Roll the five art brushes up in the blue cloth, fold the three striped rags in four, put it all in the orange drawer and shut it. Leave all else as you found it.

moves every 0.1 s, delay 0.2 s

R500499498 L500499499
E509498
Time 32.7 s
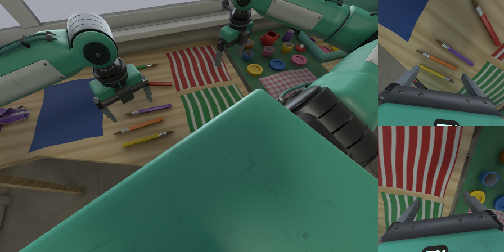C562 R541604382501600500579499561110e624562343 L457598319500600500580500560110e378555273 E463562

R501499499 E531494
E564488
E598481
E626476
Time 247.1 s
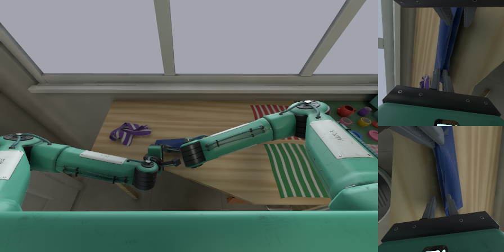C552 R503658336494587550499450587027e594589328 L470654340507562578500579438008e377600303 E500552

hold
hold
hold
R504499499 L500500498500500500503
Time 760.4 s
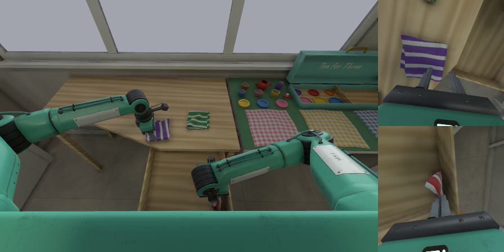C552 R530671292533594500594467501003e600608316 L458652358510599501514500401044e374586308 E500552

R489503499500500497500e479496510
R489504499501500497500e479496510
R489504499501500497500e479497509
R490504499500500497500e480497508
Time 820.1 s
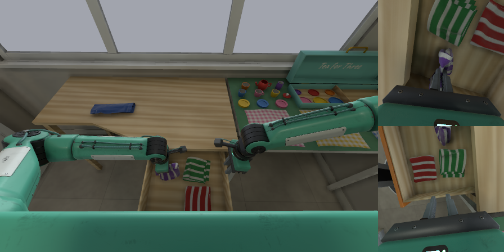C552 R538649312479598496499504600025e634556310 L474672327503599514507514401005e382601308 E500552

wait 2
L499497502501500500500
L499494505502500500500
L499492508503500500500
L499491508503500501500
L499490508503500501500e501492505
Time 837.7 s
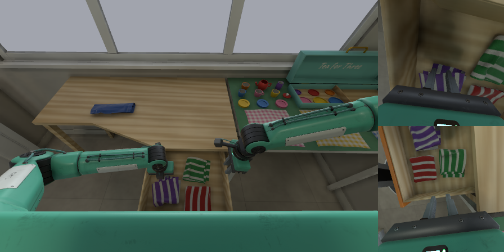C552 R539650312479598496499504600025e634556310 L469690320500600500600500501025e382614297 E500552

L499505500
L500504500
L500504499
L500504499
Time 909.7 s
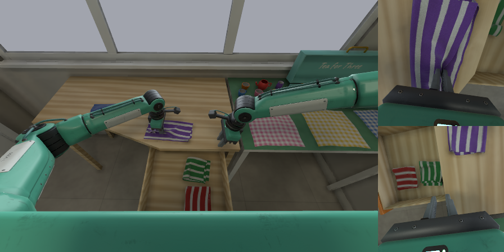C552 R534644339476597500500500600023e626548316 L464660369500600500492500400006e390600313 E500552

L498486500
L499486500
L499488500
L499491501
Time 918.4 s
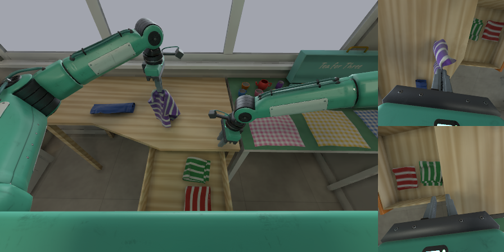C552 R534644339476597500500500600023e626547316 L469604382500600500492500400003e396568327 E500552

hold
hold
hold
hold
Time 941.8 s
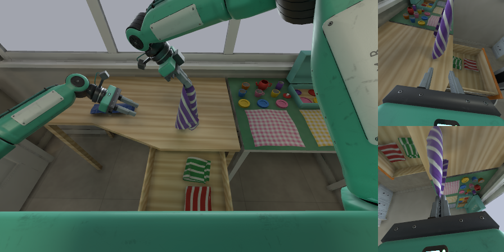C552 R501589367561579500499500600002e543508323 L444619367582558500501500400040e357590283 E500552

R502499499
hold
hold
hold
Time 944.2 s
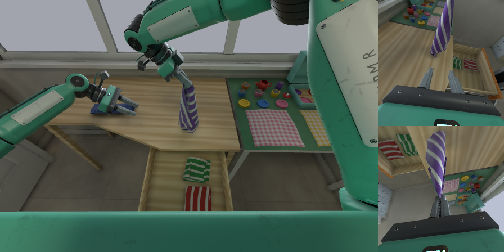C552 R501589367562579500499500600002e542508323 L444619367582558500501500400040e357590283 E500552

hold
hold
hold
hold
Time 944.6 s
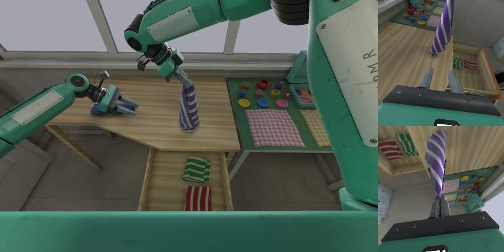C552 R501589367562579500499500600002e542508323 L444619367582558500501500400040e357590283 E500552

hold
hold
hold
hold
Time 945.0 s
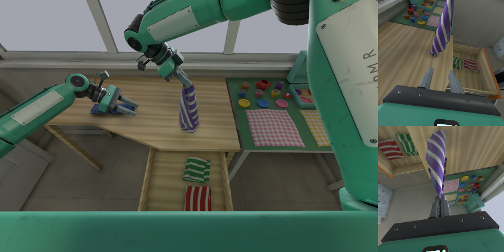C552 R501589367562579500499500600002e542508323 L444619367582558500501500400040e357590283 E500552

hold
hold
R501499498500503501500 L502499498500499499500
R500499498500507501500 L502499497501498499497
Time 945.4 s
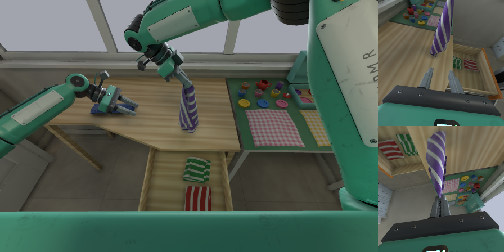C552 R501589367562579500500500600002e542508323 L444619367582558500501500400040e357590283 E500552

R500499498500511500500 L503498496501498499500
R499499497501513500500 L503498495500497500500
R499499496501515500500 L503498495500497500500
R499498496500517500500e494510503 L503498495500496499500
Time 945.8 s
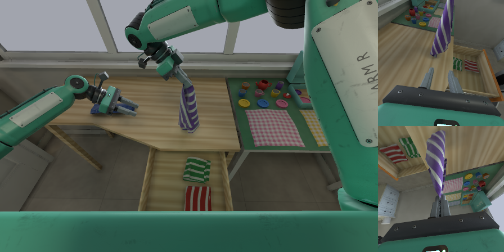C552 R501589366561579492513500599002e541510324 L445619366582557503504500400037e356590282 E500552

R499498496500519501500e494511504 L504498495500496499500
R499499496500519501500 L505498494500495499500
R499499496500519501500e504518510 L505498493500495499500
R499499496500520500500e506520511 L505497493500495499497
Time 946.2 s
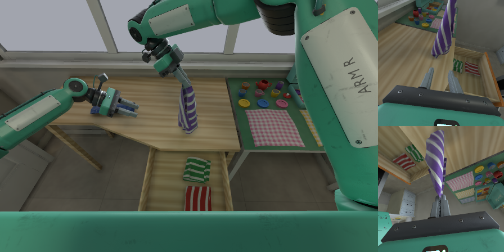C552 R500589365556579475541500591002e540513325 L446618364583556509511500401037e354589279 E500552

R499499497500519500500e504516508 L505497493500495499500
R499499497500518500500 L506498493501495499500
R499498496500517501500 L505498493501494499500
R499498496500516501500 L505498493500494499500
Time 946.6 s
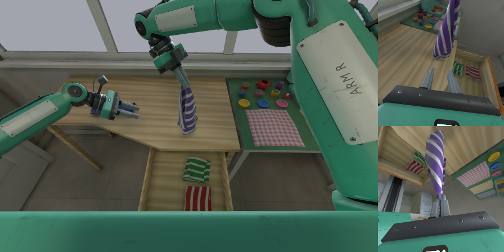C552 R499589364549579462562500579002e542519328 L448618361583554515517500401034e352588275 E500552

R500499497500516500500 L506497493500494499500
R499500497500516500500e508515507 L506498493500494499500
R499499497500516500500 L506498493501494499500
R500498497500516501500 L506498493501494499497
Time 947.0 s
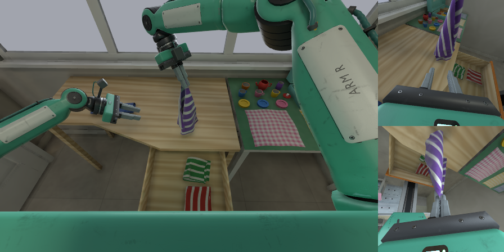C552 R498589364539579452578500562002e546522330 L450618359582553522526500403034e350586272 E500552

R499498496500516501500 L506497493500494499500
R499499496500517501500 L505498493500494499500
R499499497500517500500 L506498493500494499500
R499499497500516500500e513508504 L506498493501494499500
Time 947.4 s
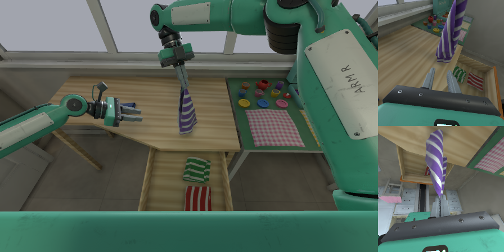C552 R497588363526579444591500542002e551523332 L452617357580552529534500406031e349585269 E500552

R499499496500516501500 L506498494501494499500
R500499496500516501500 L506498495500495499500
R500499497500516501500e516506503 L506498495500495499500
R499499497500516500500e517510504 L505498495501495499500
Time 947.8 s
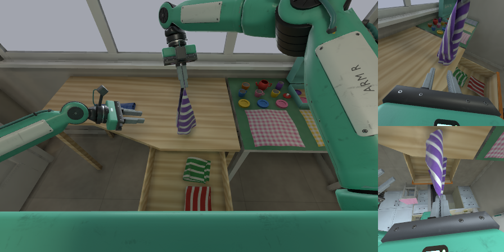C552 R497588362512579439598500520002e558525333 L454617354578550536542500409031e347583267 E500552

R499499497500517500500 L506498494501494499500
R499498496500517500500e519507502 L507498494500494499500
R499498496500517501500e521509502 L507498494501494499500
R499499496500517501500e521508501 L507498494501494499497e500499500
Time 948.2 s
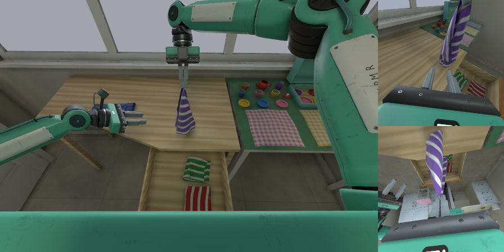C552 R496588361498579438600500497002e566527334 L456617353576549543549500413031e347582266 E500552

R499499497500517501500e521508501 L508498494501494499500
R499499496500517500500e521509501 L508498494501494499500
R499499496500516500500e521513501 L508499494501493499500
R499498497500516500500e521514501 L508499494501493499500
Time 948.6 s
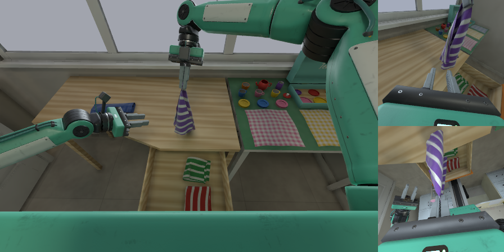C552 R495587360483579441596500473002e576529334 L458616351572547550557500418028e346583265 E500552

R499499498500515501500e519515501 L508498494501494499500
R499498499500515501500e518513500 L508498495501494499500
R499499498500515501500 L508499495500494499500
R499498499500515500500 L507498495501493499500
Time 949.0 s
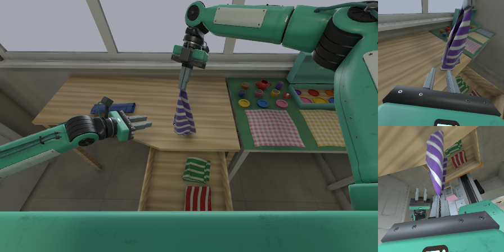C552 R494587360470579446588500452002e585535334 L461616349568546557564500423028e348588264 E500552

R499498499500515500500 L506498495501494499500e505514500
R498497499500516500500 L506498495501494499500e505513501
R499497499501516501500 L506499496501495499500e506513501
R499498499501515501500 L506499496501495499500e507515500
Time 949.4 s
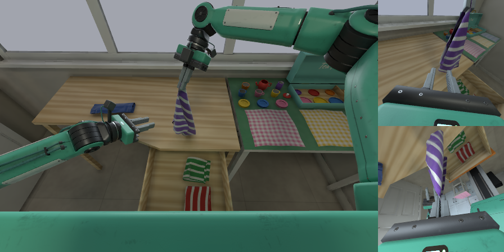C552 R493586359459579453575500434002e591533332 L463615347563544564571500429028e350594263 E500552

R499498499500514500500 L506499496501496500500e507515500
R499498499500513500500 L505499496500496500500
R499498499500512500500 L504498497500497500500
R499499499500510500500 L503499498501498500497
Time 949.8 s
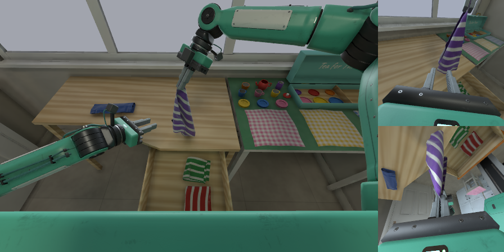C552 R492586359451579463560500420002e597531329 L466616346560543568575500434028e352600263 E500552

R500498500500507500500 L502499498501499500500
R500498499500504501500 L502499498500499499500
hold
R501499499501501500500
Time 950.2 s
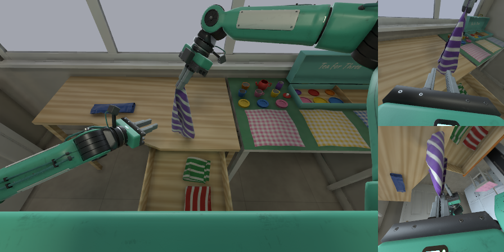C552 R491586359447578468551500414002e599530328 L466615346558542570577500436025e353602263 E500552

hold
hold
hold
hold
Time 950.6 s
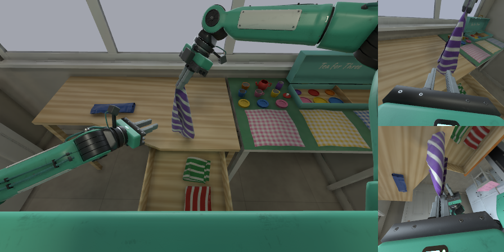C552 R491586360447579469550500414002e599529328 L466615346558542570577500436025e353602263 E500552

hold
hold
hold
hold
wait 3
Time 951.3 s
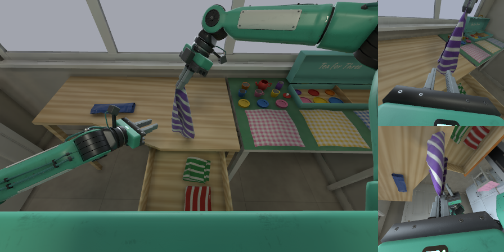C552 R491586360447579469550500414002e599529328 L466615346558542570577500436025e353602263 E500552

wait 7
L503502499501503500500
L506506498501506499500
L508509497501509499500
L509510497502511499500
L511512497502512498500
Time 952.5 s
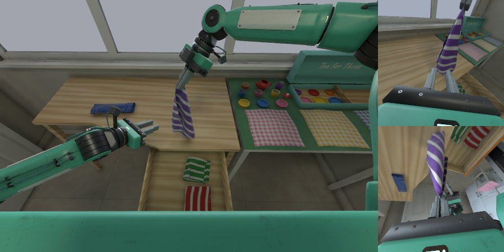C552 R491586360447579469550500414002e599529328 L468618345564541565572500430025e353601263 E500552

L513514496502513498497
L514514496501513498500
L514513497501513498500
L514513498502511498500
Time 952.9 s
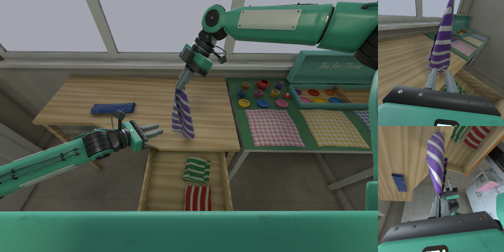C552 R491586360447579469550500414002e599529328 L474624344577537552556499417022e352597267 E500552

L514512498502510498500
L514511497501507499500
L513509498500504500500
L515508499500502500500
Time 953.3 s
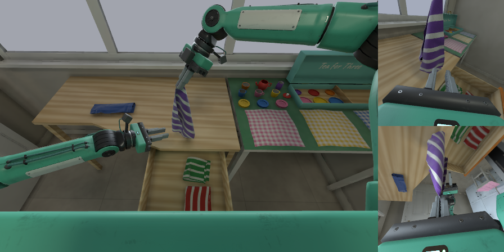C552 R491586359447579469550500414002e599529328 L479630344584534543546500411022e353592275 E500552

L515506501
L516506503
L516506505
L517505507
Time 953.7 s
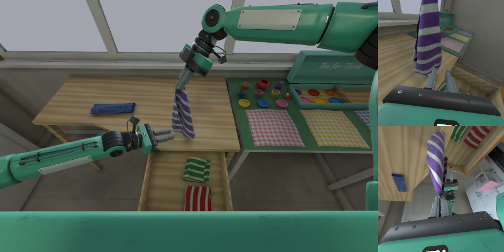C552 R491586359447579469550500414002e599529328 L485633345584534542544500410022e357598278 E500552

L516505507500500500497
L514504507
L512503506
L509502505
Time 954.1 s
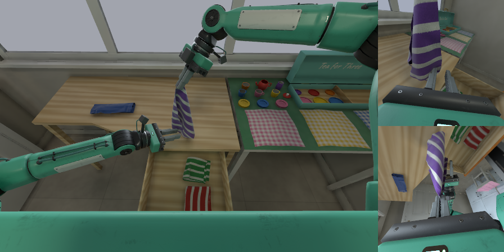C552 R491586359447579469550500414002e599529328 L490635348584534542544500410019e363603282 E500552

L506501503
hold
L502499499
hold
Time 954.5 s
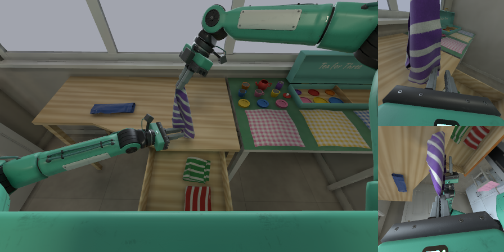C552 R491586359447579469550500414002e599529328 L493636350584534542544500410019e365605284 E500552

hold
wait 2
R501499499500501500500 L498498497500499500503
R501499500500502500500 L494497494500498500500
R501499501500502500500 L491496492500496500500
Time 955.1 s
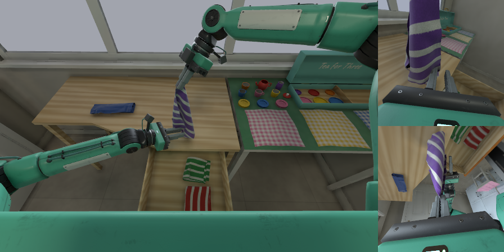C552 R491586359446579469550500413002e599529328 L492635349584534543545500411022e365606283 E500552

R502499501500503500500 L490495491500495500500
R502499502500504500500 L490495490500494500500
R502499502500505500500 L490495491500494500500
R502500503500505500500 L492495493500494500503
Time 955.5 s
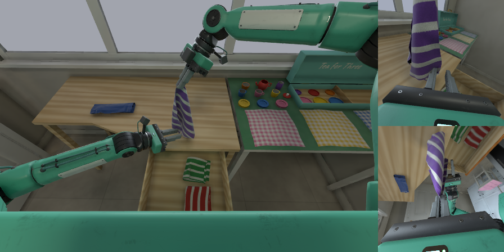C552 R492585360445579471546500411002e600529327 L489634346581534547551500414022e363610275 E500552

R502500503500505500500 L494495495500493500500
R501499504500505501500 L497495497500492500500
R500498505500506501500 L497494499500491500500
R501499506500508500500 L498494502501490500500
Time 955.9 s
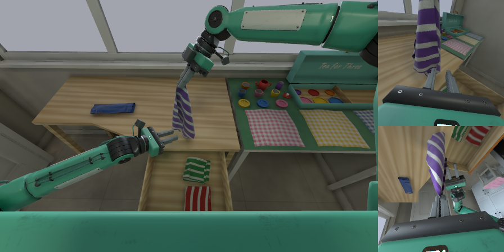C552 R492586362443579475540500408002e601529327 L486632344576534555559500419025e364616267 E500552

R501499507501509500500 L498494503501489500500
R500499508501510500500 L499494503501488500500
R500499509500511500500 L499493504501486500500
R500499509500512500500e499491497 L498493505500485500500
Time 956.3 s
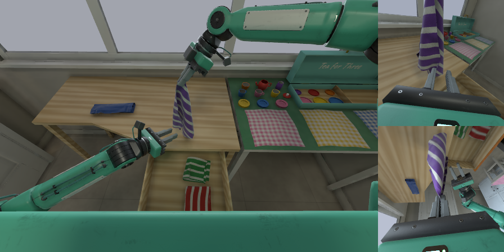C552 R492586366441579483529500404002e602527326 L485630346567534566570500429025e370626260 E500552

R501498510501512500500 L498493505500485499500
R501498510501513500500 L499493505501485499500
R500499511500513500500 L499493505501485500503e534524491
R500499511500512500500 L499493505501486500500
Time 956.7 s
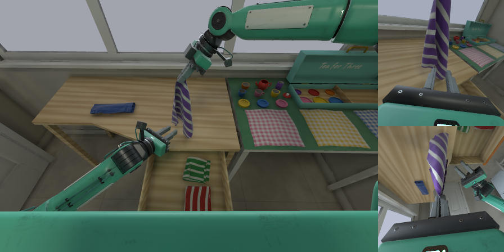C552 R492585370439579493511500401002e602523324 L484627348552533579584500445025e383638254 E500552

R500499511501512500500 L498493506501486500500
R500499509501512500500 L499494505501486500500
R500498508500511501500 L500494505501487500500
R500498508500510501500 L500495504501488499500
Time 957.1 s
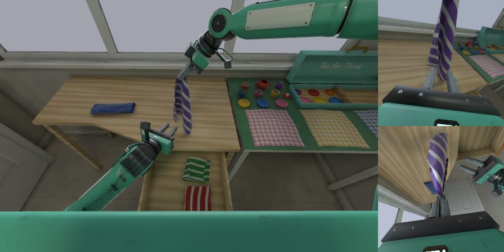C552 R491586375439579504494500400002e601519323 L483625350535532588593500463028e397647250 E500552

R501499508500509500500 L499495504500490500500
R500499507501508500500 L499496503500491500500
R500499505501507500500 L499496503501493500503
R500499503500505500500 L500498501501495500500
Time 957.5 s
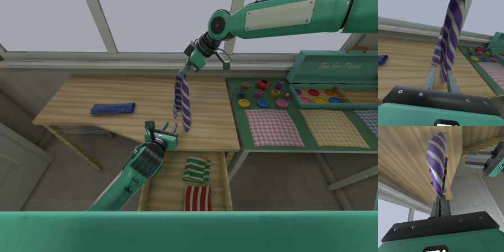C552 R491586379439578513480500402002e599515322 L483623353520531593598500479028e409652249 E500552

R499498501 L500498500500497500500
R499499500500501500500 L500499500500498500500
L500499500
hold
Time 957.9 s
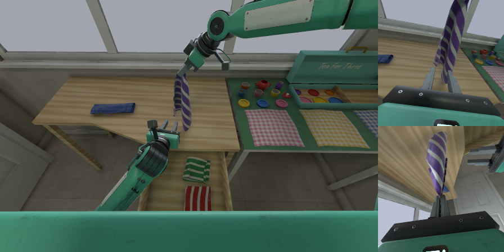C552 R491586380440578514476500403002e598514322 L482623353516531594599500483031e413653249 E500552

hold
hold
hold
hold
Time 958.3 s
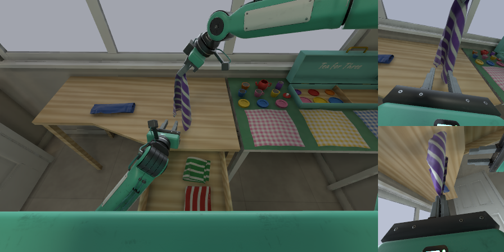C552 R491586380440578515476500403002e598514322 L483623353516531594599500483031e414653249 E500552

hold
L499499499
hold
hold
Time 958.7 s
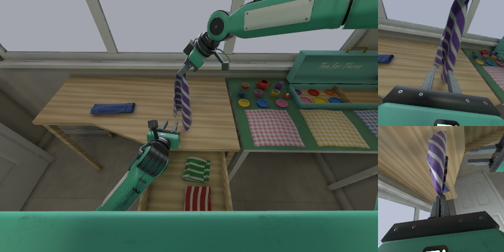C552 R491586380440578515476500403002e598514322 L482623353516531594599500483031e414653249 E500552

hold
hold
hold
hold
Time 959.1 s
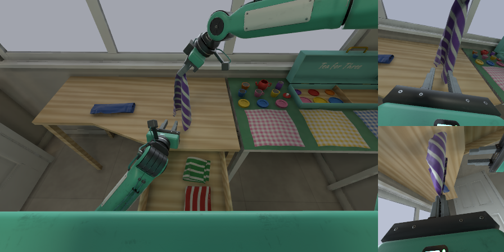C552 R491586380440578515476500403002e598514322 L482623353516531594599500483031e413653249 E500552

hold
hold
hold
hold
hold
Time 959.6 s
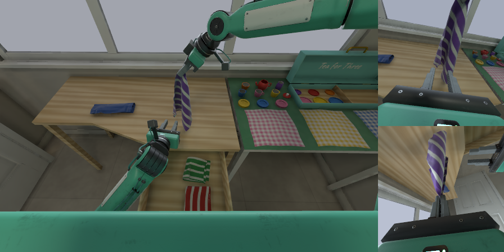C552 R491586380440578515476500403002e598514322 L482623353516531594599500483031e413653249 E500552

hold
hold
hold
hold
hold
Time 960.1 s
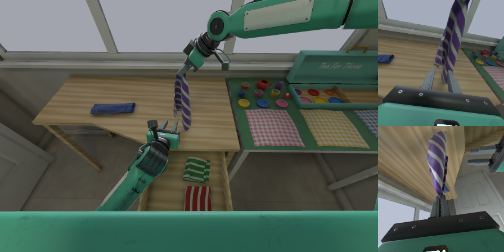C552 R491586380440578515476500403002e598514322 L482623353516531594599500483031e413653249 E500552

hold
hold
hold
L501500503500499500497
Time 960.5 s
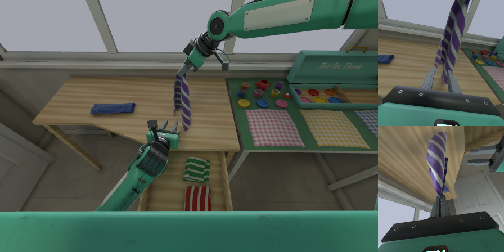C552 R491586380440578515476500403002e598514322 L482623353516531594599500483031e413653249 E500552

L502501507500498500500
L503502511500497500500
L503502513500496500500
L503502515500496500500e512501513
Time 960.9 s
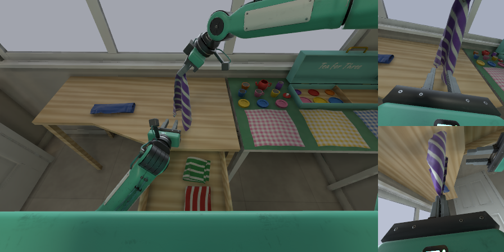C552 R491586380440578515476500403002e598514322 L483624356514531594599500486028e416653250 E500552

L503502516500496500500e512500514
L502502515500496500500e512500512
L501502514500496500497
L501503513500497500500
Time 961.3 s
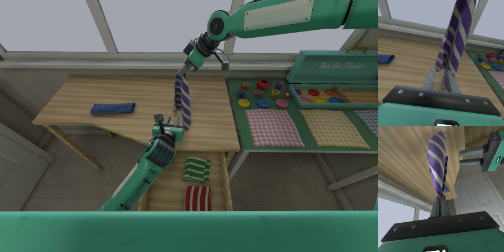C552 R491586380440578515476500403002e598514322 L484625363508531595600500492028e422654255 E500552

L500503513500497500500
L499503514500497500500
L499503514
L499504514501498500500
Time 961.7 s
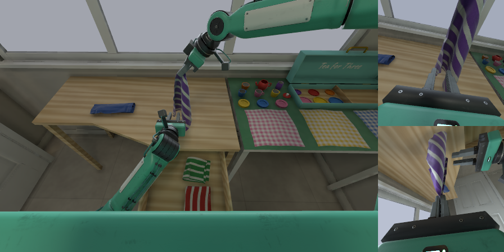C552 R491586380440578515476500403002e598514322 L484627369504531595600500496025e425654258 E500552

L499504513500498500497
L499503511500498500500
L499503509500498500500
L499502506
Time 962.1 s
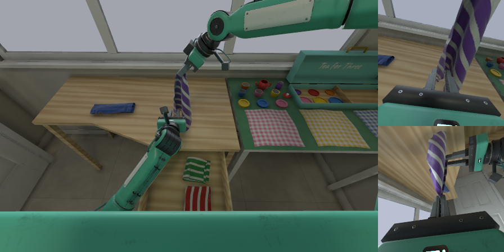C552 R491586380440578515476500403002e598514322 L484628375501531595600500499022e428653261 E500552

L499501504
hold
hold
hold
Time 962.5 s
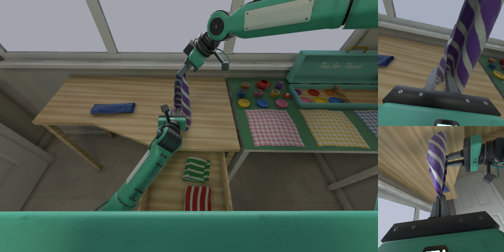C552 R491586379440578515476500403002e598514322 L484629377500531595600500500022e429653262 E500552

hold
L500499499500499500478
hold
L500499499
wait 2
